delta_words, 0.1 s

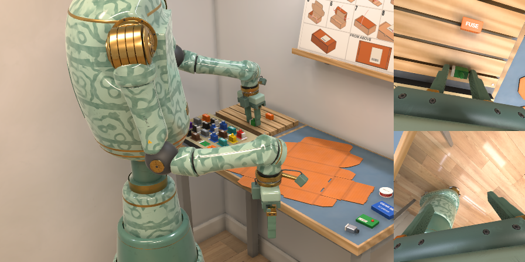R 137 869 1244, 0 100 0, -2 0 -100, 110. L 161 909 1976, 8 100 5, 59 0 -81, 41. Base. Camera 927, -3 43 90, 100 7 0

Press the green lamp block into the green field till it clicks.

L right 0 close 40 B500500500
